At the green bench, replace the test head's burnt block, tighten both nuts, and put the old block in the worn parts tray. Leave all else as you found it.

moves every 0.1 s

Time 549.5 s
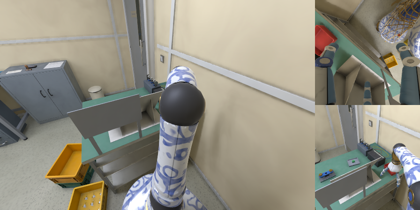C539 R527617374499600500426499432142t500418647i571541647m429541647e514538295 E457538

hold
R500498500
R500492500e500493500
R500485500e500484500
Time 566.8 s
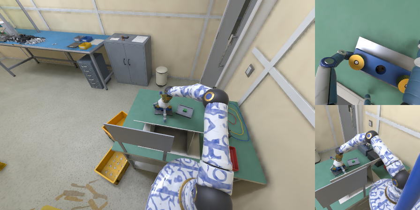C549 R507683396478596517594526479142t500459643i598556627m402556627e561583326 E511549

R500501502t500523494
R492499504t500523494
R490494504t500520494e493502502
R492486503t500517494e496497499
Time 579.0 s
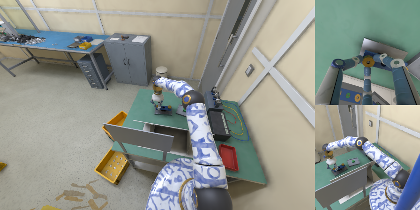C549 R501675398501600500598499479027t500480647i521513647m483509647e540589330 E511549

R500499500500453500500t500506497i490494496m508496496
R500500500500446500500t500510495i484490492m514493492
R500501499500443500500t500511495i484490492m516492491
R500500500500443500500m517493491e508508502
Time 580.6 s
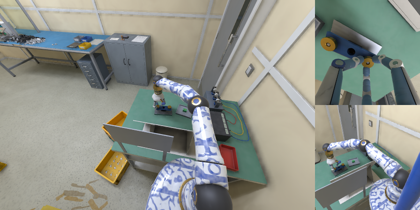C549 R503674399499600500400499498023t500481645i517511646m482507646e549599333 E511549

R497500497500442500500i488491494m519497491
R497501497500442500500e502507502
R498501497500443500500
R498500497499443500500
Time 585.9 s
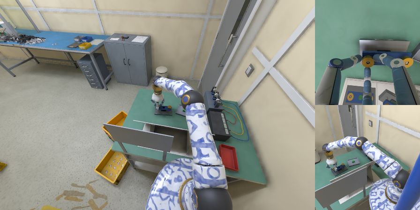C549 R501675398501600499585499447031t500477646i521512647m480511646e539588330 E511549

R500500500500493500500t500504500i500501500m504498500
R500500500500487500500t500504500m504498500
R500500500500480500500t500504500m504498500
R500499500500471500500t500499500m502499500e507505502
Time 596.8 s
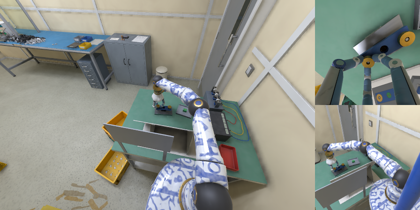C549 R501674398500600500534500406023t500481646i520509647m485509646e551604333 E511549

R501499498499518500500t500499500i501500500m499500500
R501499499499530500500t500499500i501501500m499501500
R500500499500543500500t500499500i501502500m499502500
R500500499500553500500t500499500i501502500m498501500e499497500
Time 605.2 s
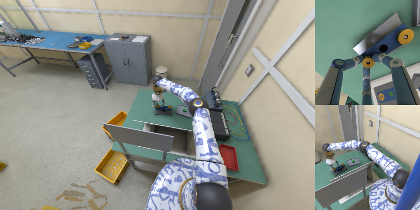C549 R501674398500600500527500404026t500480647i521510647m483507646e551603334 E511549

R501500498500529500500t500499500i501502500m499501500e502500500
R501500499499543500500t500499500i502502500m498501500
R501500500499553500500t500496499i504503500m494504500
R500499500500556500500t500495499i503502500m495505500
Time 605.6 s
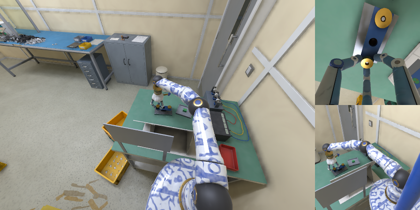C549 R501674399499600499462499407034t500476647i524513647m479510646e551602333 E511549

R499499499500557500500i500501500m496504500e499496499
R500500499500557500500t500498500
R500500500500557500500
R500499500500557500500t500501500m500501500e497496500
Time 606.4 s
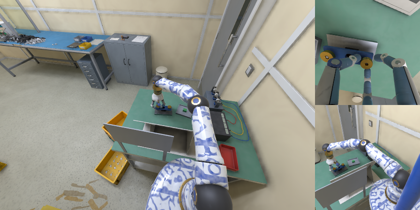C549 R502674398500600501413499550037t500473646i523513647m477513647e549598333 E511549

R501500500500556500500
R500500500500556500500
R500499500500557500500e497496499
R501500500500557500500
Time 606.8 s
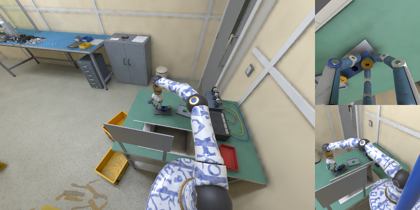C549 R502674398501600501480500598037t500473646i523513647m477513647e547596332 E511549

R501500500500557501500
R500499500500557500500
R499499500500557500500e496496499
R500500499500557500500
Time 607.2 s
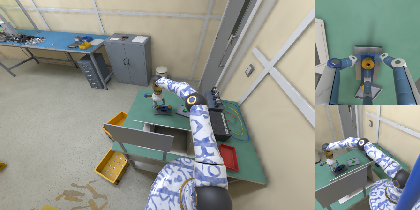C549 R502674397501600500560500580037t500473646i523513647m477513647e545594332 E511549

R501500499500557500500
R500499500500557500500
R500499500500556500500e495494498
R500499500501556500500
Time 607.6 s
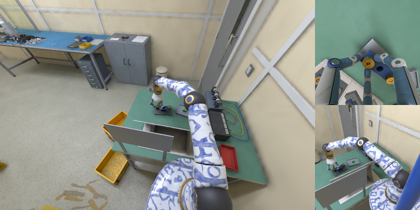C549 R501674397500600499600500508037t500473646i523513647m477513647e543591331 E511549

R500500500501555500500
R500500500500545500500e496497499
R500500500500533500500
R501500500500521500500
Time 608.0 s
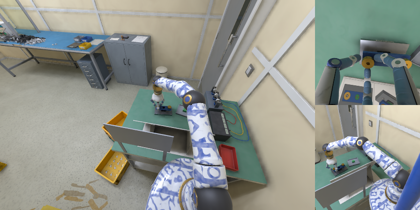C549 R501675398500600500586500449037t500473646i523513647m477513647e541589330 E511549

R500499499500511500500
hold
hold
hold
R500500500500499500500t500504500i496498500m504497500
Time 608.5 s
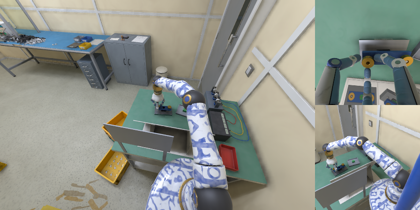C549 R501674398500600500583500444037t500473646i523513647m477513647e540588330 E511549

R501500500500498500500
R501499500500496500500t500504500i496498500m504497500
R500499500500493500500t500504500i496497500m505498500
R500499500500487500500t500504500i495497500m505498500
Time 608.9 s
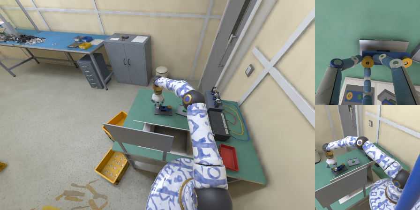C549 R501674398500600500586500450028t500478646i520511647m481510647e541588330 E511549

R500499500500480500500t500499500i500500499m505498500
R500499500500471500500t500502499i496497498m503498498
R500500500500462500500t500508497i490493495m509495495e506506502
R500500500500452500500t500512495i484490492m515492492
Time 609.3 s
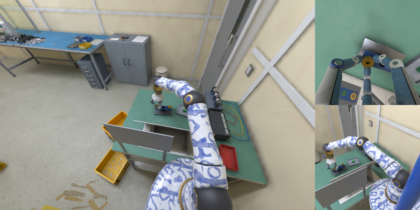C549 R502674397501600500599499489024t500479646i518512647m484509646e542590331 E511549

R499500500500444500500t500513495i483488491m516492491
R499499500500441500500m516492491
R499499500500441500500t500511495e507508502
R499500500500441500500
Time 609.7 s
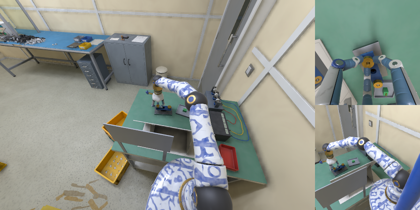C549 R502674397501600501574499568023t500481646i517512646m484508646e545592331 E511549

R499500500500441500500
R498500499500441500500
R498500499499441500500e505509502
R498500499499441500500
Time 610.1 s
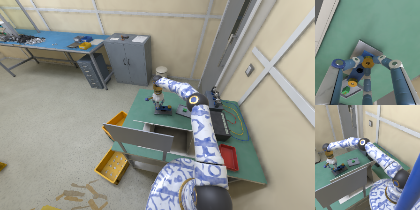C549 R503674398501600501495499600023t500481646i516513646m484508646e547595332 E511549

R498500499500441500500
R499500498500441500500i486487491m517493491
R499500498499440500500e503508502
R499500498499440500500m516494492
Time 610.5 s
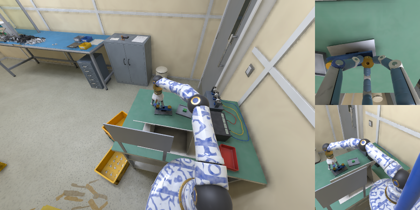C549 R503674399500600501419499559023t500481646i516512646m484508646e548598332 E511549

R499500498500441500500
R499500497500441500500e504507502
R499500497499441500500
R499500498499441500500
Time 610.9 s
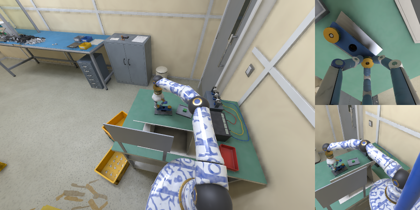C549 R502674399499600500403499475023t500480646i516512646m484508646e550600333 E511549

R499500498500441500500
R500500498500441500500e503506501
R500500498500441500500
R500500498500440500500
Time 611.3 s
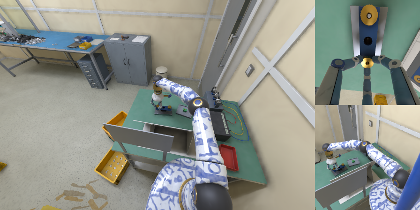C549 R501674399499600499457499410023t500480646i517511646m484508646e551602333 E511549

R500500499500442500500e502505500
R501500499500454500500
R501500499500467500500
R500499499500480500500
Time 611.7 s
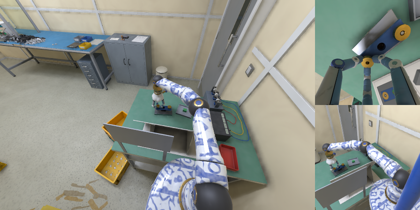C549 R501674398500600499525499403023t500480646i517511646m485508646e551603334 E511549

R500497500500489500500
R500496500t500511495i487490493m512496495
Rt500509496i489492494m509497496
R500498500
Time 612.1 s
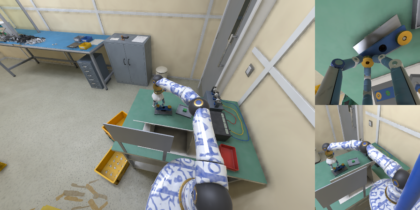C549 R501673398500600499535499406023t500480646i518511646m485509646e551603334 E511549

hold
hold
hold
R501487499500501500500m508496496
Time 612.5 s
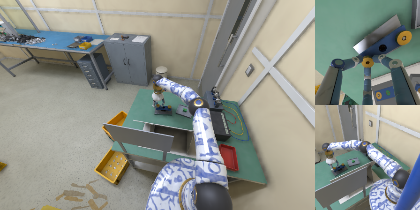C549 R501672398500600499535499406023t500480646i518511646m485509646e551603333 E511549

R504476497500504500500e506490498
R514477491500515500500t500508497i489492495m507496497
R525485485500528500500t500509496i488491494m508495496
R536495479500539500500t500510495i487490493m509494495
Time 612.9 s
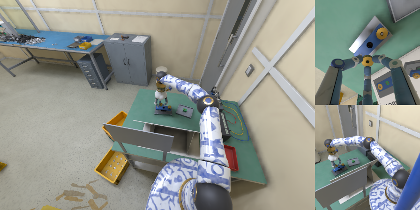C549 R509664394500600500506500400015t500483645i514508645m488507644e559597331 E511549

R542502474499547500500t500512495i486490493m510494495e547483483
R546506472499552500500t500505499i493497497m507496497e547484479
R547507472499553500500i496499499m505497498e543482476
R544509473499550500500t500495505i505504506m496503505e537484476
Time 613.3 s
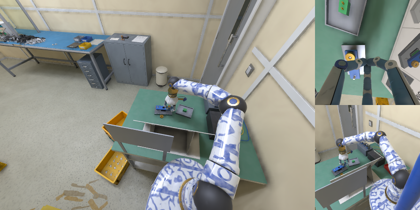C549 R528667383500600501436500423000t500490643i507503642m494503642e579589323 E511549

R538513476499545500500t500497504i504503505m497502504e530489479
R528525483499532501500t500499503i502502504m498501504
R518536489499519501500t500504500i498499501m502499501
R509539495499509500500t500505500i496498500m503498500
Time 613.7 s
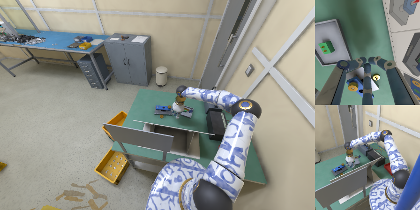C549 R539679376499600500410499456005t500489646i509505646m492505647e589588317 E511549

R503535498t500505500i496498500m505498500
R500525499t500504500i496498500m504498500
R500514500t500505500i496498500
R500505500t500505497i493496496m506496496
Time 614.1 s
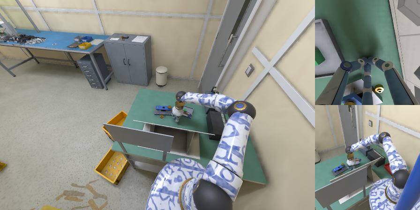C549 R540688376499600500410499457000t500492648i507504648m493504648e588593319 E511549

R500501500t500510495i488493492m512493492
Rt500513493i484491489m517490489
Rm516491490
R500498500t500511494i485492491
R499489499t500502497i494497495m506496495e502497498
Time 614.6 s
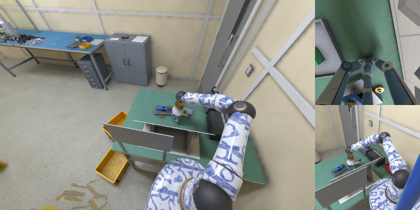C549 R540688376499600500410499457000t500494647i506504647m495504647e588593319 E511549

R498477500500498500500t500484500i512507499m488506499e502492496
R491468503500490500500t500473500i523513500m476513500
R482466507500480500500t500474501i523514501m476514501
R470475512500469500500
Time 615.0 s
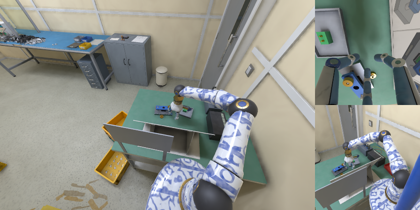C549 R534675378499600500421500439046t500467647i526515647m474515647e587588318 E511549

R460486515500460500500e474509518
R455495516501455499500e469516521
R456499516501455499500e467515519
R462500514501462500500i501500500e471513515
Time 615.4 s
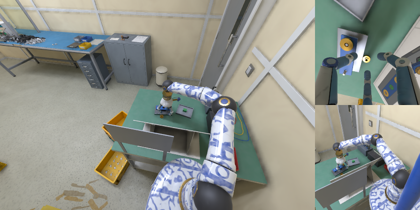C549 R515672384500600500474500403055t500464647i530518647m469518647e574593326 E511549

R471500510501472500500e478509510
R485500505501485500500
R496500501501495500500
R500500500
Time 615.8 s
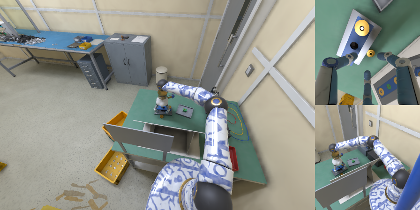C549 R509673386500600501494501400055t500464647i531518647m469518647e567596329 E511549

hold
Rt500491500
Rt500488501
Rt500488501
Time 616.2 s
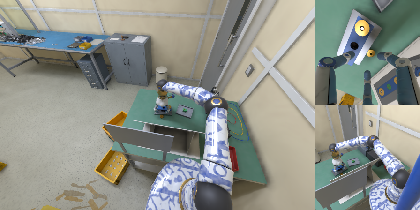C549 R509673386500600501493501400062t500455647i531518647m469518647e567596329 E511549

Rt500488500
Rt500488500
Rt500488499
Rt500488499
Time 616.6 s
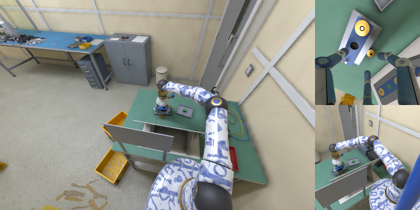C549 R509673386500600501493501400071t500440647i531518647m469518647e567596329 E511549

Rt500488498
Rt500488498
Rt500488497
Rt500488496
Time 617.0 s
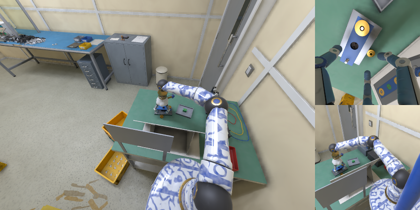C549 R509673386500600501493501400082t500425644i531518647m469518647e567596329 E511549

Rt500488496
Rt500488495
Rt500505504
Rt500505504
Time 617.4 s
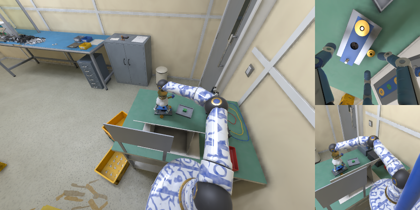C549 R509673386500600501493501400086t500418643i531518647m469518647e567596329 E511549

Rt500498500
Rt500488495
Rt500488495
Rt500489494
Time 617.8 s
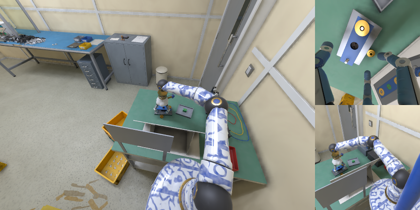C549 R509673386500600501493501400093t500408640i531518647m469518647e567596329 E511549

Rt500491495
Rt500493496
hold
Rt500496498
hold
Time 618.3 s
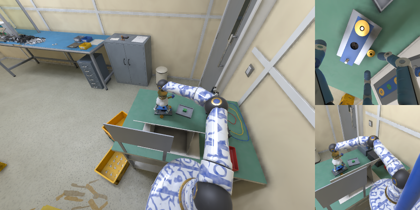C549 R509673386500600501493501400099t500399634i531518647m469518647e567596329 E511549

Rt500497498
Rt500497498
R500502500t500499500
R501512500
R501524501t500499500
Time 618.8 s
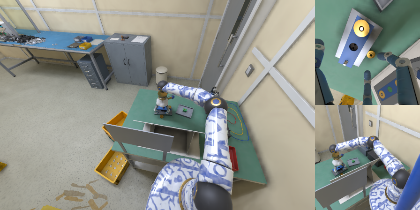C549 R510676386500600501493501400101t500396633i531518647m469518647e567597329 E511549

R501531501t500498498
R500531501t500497498e500518503
R500524500
R499514499
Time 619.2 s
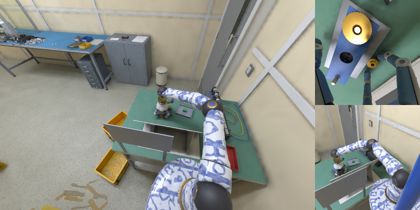C549 R510688387500600501493501400103t500393631i531518647m469518647e567604331 E511549

R499506499t500498499
Rt500498498
Rt500497498
Rt500497498
hold
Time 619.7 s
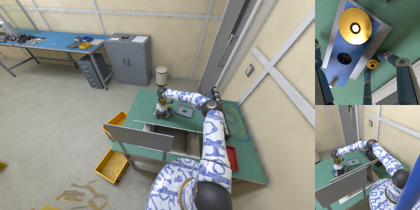C549 R509689387500600501493501400106t500389628i531518647m469518647e567604331 E511549

Rt500497497i501501500
Rt500497497i499500501m501499500
Rt500497497
Rt500498498
Rt500498498
